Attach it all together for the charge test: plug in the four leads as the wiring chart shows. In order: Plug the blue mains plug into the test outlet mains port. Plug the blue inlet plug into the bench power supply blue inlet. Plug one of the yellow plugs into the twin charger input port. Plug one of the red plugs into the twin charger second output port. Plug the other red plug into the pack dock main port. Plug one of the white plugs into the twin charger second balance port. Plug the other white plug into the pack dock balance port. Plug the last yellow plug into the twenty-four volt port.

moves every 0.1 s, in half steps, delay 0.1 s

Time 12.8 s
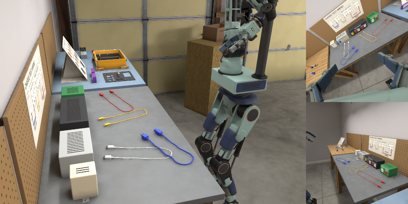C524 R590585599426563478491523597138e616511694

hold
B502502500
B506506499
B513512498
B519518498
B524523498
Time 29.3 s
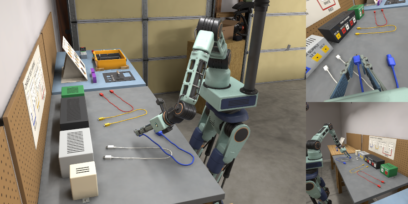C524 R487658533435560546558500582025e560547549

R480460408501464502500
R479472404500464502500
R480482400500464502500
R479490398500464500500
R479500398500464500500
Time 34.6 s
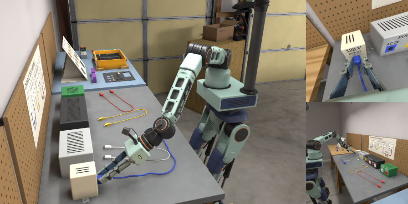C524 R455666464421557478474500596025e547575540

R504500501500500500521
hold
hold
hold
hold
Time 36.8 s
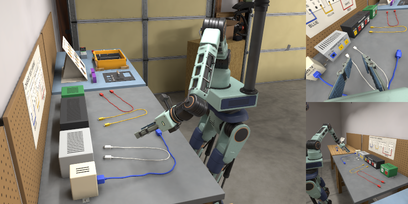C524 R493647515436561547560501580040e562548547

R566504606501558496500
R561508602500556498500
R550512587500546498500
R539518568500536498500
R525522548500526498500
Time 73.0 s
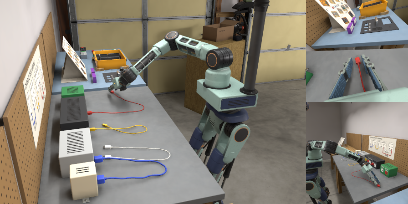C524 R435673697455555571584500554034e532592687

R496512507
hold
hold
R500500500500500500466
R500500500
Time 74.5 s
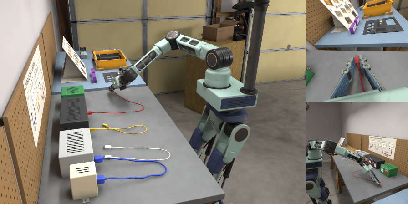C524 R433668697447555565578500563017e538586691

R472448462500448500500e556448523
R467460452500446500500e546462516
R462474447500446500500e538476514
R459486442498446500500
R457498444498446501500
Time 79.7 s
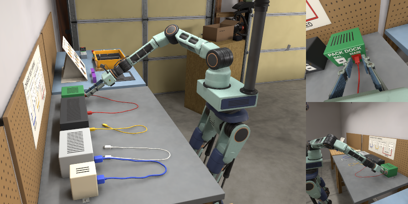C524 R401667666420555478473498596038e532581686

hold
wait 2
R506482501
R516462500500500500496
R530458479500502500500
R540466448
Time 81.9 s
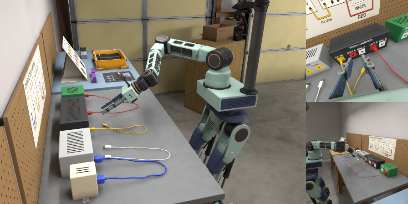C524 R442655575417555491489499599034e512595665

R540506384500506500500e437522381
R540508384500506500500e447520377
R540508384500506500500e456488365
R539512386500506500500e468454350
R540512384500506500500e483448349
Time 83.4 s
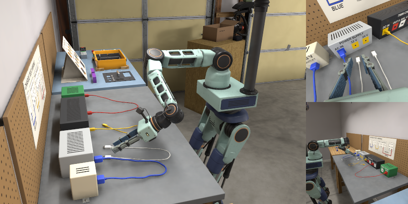C524 R462666511416554500501500600034e501594590

R500498500
hold
hold
R492512498
R484522498
R478530498
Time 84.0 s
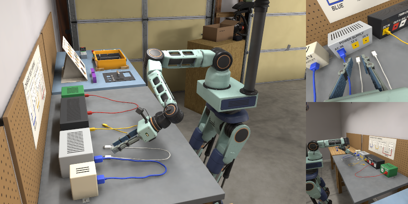C524 R461667511416554500500500600034e501595590

R476532498
R480530499e498524500
R484522500
R489512501
R494508499
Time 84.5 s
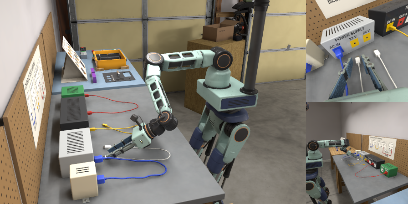C524 R455674511416554500501500600034e501600590

hold
hold
R500500502500500500466
hold
R500500500
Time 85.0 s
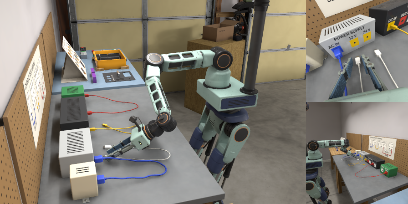C524 R455675511416554500500500600027e501600590

hold
hold
hold
hold
hold
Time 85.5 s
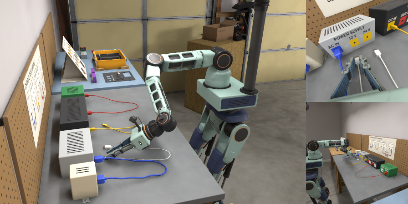C524 R455675511416554500500500600017e501600590

R502464509
R502430523500498500500e491454535
R497410551500494498500e486438571
R490412578500494498500e488432598
R487422602500494500500e495430618
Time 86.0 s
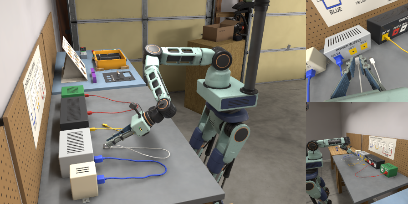C524 R454658521416555497497500600017e499587604

R486440614500494500500e505440627
R482456621502492500500e517446638
R479468625502492500500e529454637
R478478628500494500500e541460638
R476486628500494500500e552466635
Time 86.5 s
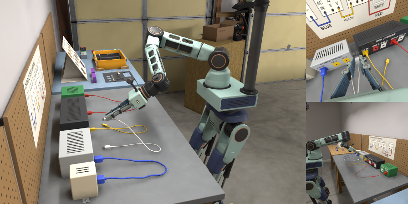C524 R449646554417555491489500599017e505573641

R474494626500492500500e563474627
R472500627500492500500e572480622
R470506626500492500500e579488613
R467512624500492500500e580496601
R461520622500494500500e575506585
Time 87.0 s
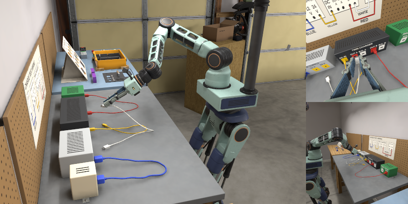C524 R441647589418555485482500598017e524568673

R453530618500494500500e566516573
R446542608500492500500e550526556
R440552596500492500500e532552545
R443554568500494500500e515578537
R451550539500496500500e500586523
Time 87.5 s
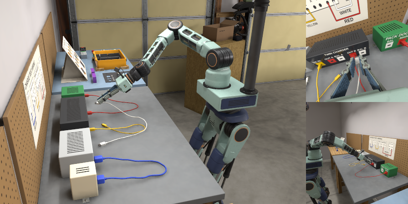C524 R427659616419555479475500597017e536580688

R463542515
R474532504500498500500
R484522498
R491512496
R497504497
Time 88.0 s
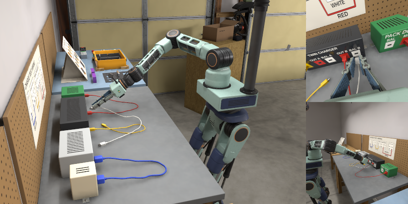C524 R420666618420555478473500596017e533589688

hold
hold
R500500500
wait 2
R494500499
R488500497
R488502497
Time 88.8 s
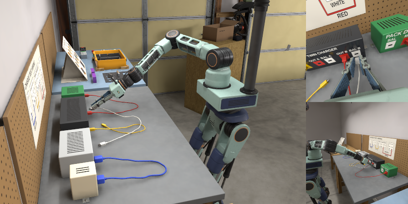C524 R419667617420555478474500596017e532589688

R492502498
R493500496
R491500496
R488500497
R488500499
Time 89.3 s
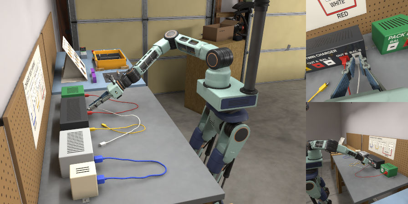C524 R416667617420555478474500596017e530589686

R486500497
R484500496501500502500
hold
hold
hold
R484500496
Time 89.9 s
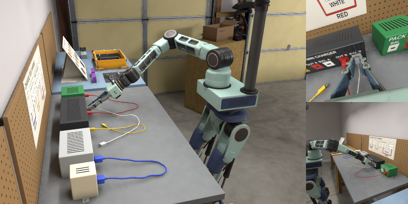C524 R415667617420555478474500596017e529589685

R481500495
R477500494
R479502495
R481500495
hold
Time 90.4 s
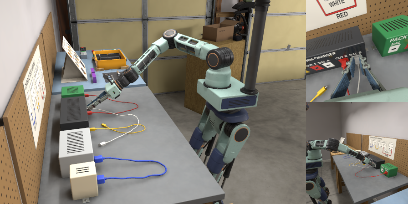C524 R414667616420556478474500596017e528588684

hold
R486502497
R492502498
R498500500
R504500501
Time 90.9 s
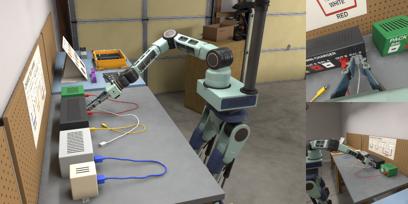C524 R414667616419555478474499596017e528589684

hold
hold
hold
R504500501500500500521
hold
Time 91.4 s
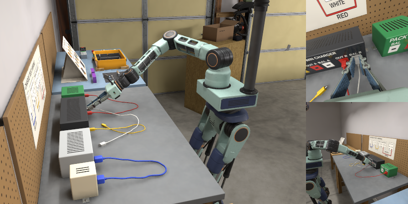C524 R414667616419555478474500596019e529590685

hold
hold
hold
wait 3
R508480502e507486504
R516462500500498500496e515464506
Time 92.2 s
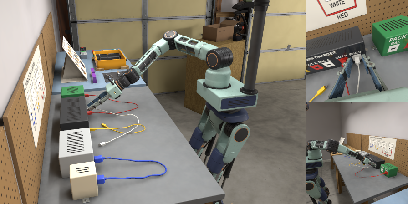C524 R415666616419555478474500596038e530589686

R530456487500496500500e517462506
R537462468500494498500e514466503
R543472443500492500500e503476497
R548480424500488500500e496484493
R549486411500486500500
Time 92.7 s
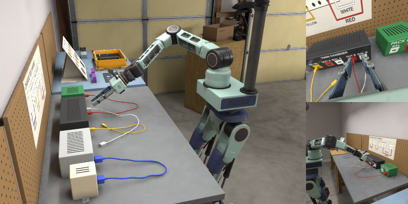C524 R424657607421555474468500595034e532581686

R545492410500484500500
R542496409498484500500
R542498409498486500500e471508476
R542502408500486500500e468514473
R540506407500486500500e464518470
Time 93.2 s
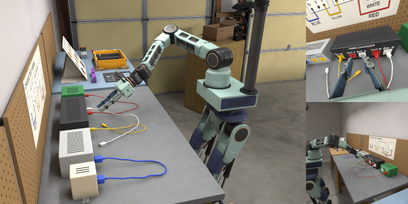C524 R437655583425555463456500590034e525582680

R538508407500484500500e462518463
R536510408500484500500e461516459
R536518408498486500500e459526457
R533522411498486500500e461532457
R525526428500488500500e468530463
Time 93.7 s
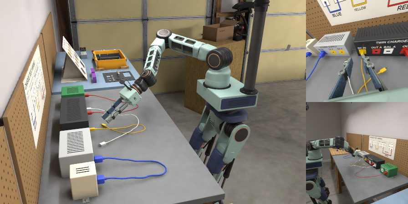C524 R447658557431555453444500583034e514588668

R516526444500490500500e474528464
R509524463500494500500
R503522478
R501516490
R499510496
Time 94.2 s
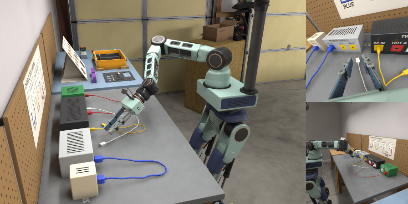C524 R450665545434555449439500579034e509594662

R498506500500498500500
R500502500
hold
hold
hold
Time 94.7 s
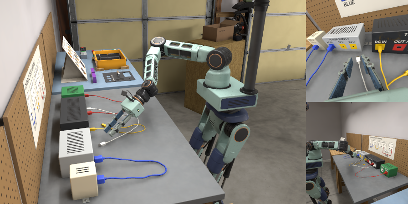C524 R450666545434555448438500579034e509594662

R493512494
R486524488
R481534485
R479534484e492542483
R485528486e496546491
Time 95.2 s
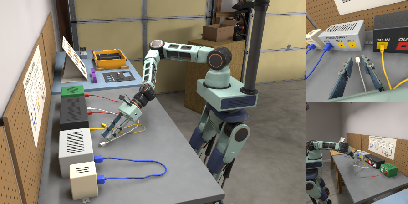C524 R446672542434555448438500579034e507601658

R488522491e499536496
R491512494e500526498
R495510495e502524500
Re500512498
hold
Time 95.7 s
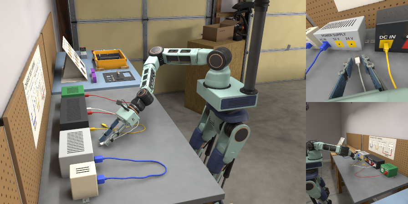C524 R444676540434555448438500579034e507608657

hold
R500500500500500500466
hold
hold
hold
hold
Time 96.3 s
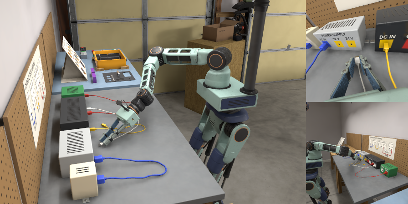C524 R444676540434555448438500579018e507607657

hold
hold
hold
R502468509500502500500
R503434519500504500500
